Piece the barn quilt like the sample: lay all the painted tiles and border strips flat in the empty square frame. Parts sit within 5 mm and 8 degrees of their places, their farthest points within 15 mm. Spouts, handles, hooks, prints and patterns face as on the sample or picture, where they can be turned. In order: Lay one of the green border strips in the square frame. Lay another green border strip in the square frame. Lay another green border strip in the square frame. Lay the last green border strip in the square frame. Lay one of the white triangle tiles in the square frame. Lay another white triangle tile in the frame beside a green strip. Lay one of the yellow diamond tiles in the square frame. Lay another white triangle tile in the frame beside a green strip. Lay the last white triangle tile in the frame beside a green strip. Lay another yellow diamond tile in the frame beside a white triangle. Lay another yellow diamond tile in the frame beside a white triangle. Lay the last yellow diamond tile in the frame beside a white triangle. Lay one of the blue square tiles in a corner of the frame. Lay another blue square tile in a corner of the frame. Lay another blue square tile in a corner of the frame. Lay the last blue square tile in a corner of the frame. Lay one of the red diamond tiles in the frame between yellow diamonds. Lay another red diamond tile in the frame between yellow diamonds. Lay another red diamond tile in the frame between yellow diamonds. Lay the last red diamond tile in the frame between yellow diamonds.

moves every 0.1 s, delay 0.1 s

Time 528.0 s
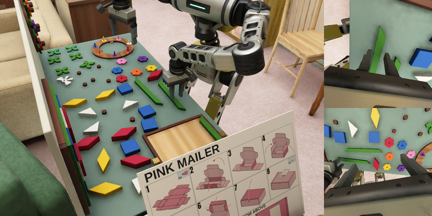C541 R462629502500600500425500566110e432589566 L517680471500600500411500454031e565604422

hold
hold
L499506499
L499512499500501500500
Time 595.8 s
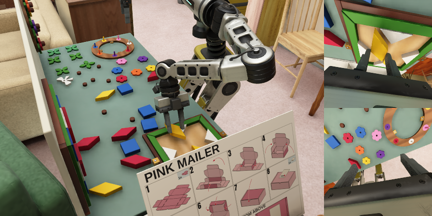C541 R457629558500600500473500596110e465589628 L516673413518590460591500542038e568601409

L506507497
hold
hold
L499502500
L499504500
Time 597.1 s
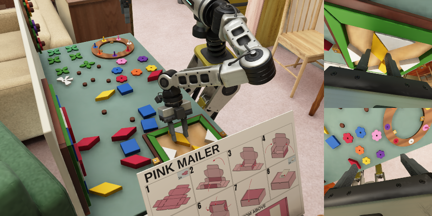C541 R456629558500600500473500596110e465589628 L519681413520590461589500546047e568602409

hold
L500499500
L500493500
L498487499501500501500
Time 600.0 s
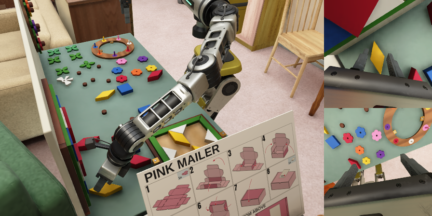C541 R456629558500600500473500596110e465589628 L456679364453588496525517595047e532611414

L500514500
L500509500
L500503499500500501460
L499501500500500500460
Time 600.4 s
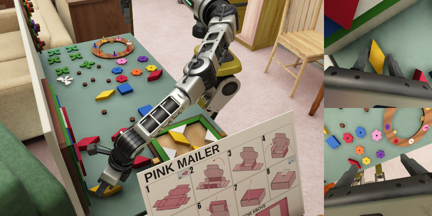C541 R456629558500600500473500596110e465589628 L456684364453588496525517595047e530614415

L500500500500500500461
hold
L500499499
L500493500
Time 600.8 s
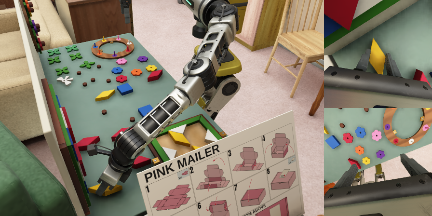C541 R456629558500600500473500596110e465589628 L456684363453588496525517595038e530614415

L500486501
L503478502500502500500
L506473504500507500500
L514479508500516500500
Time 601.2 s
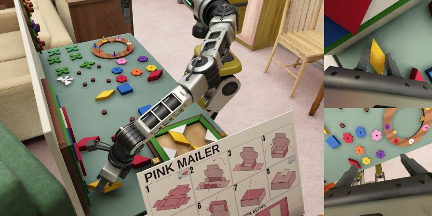C541 R456629558500600500473500596110e465589628 L456679364452588497526517595038e533610413

L521489513500524500500
L527496517500530500500
L530499519500534500500
L532500519500535500500
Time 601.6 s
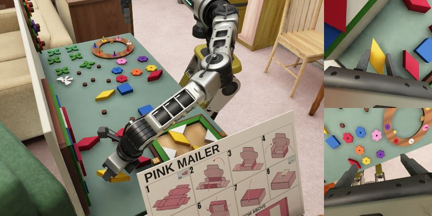C541 R456629558500600500473500596110e465589628 L465673369454588512556518581038e542607410

L533500519500535500500
L533500519500536499500
L533500518500536499500
L533501517500535500500
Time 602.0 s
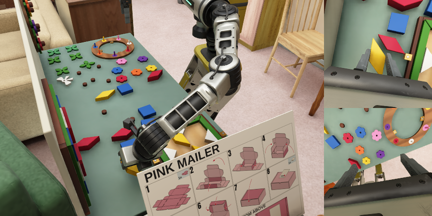C541 R456629558500600500473500596110e465589628 L480672378467588534590518540038e547607409

L534501517500535500500e508495498
L535500516500535500500
L533499516500536500500
L534500515500536499500
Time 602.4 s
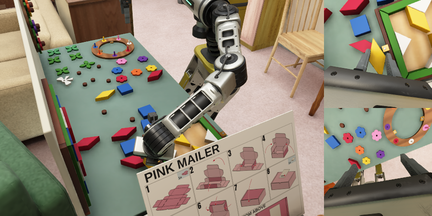C541 R456629558500600500473500596110e465590628 L494673385489588546598518488038e551606409

L534500514500535499500
L535500514500535500500
L534501513500534500500
L530501512500531500500
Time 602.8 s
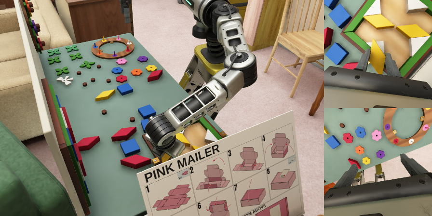C541 R456629558500600500473500596110e465590628 L510673392515589544577517439038e558604408

L525503510501526500500
L516507506501517499500
L508509503500509499500
L503506501
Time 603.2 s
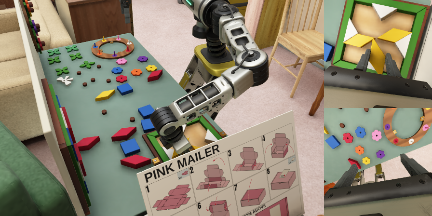C541 R457629558500600500473500596110e465590628 L521674396531588535548518414038e565603408

L501502500
hold
hold
L499500500499500500500
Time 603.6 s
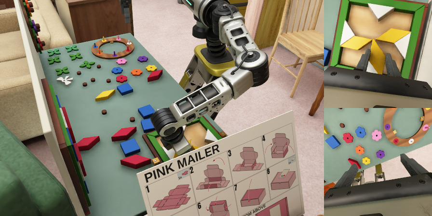C541 R456629558500600500473500596110e465590628 L521676397532588534545517413038e565604408

L500500500497500499500
L500500500494500497500
L500501500492499496500
L500501501491499495500
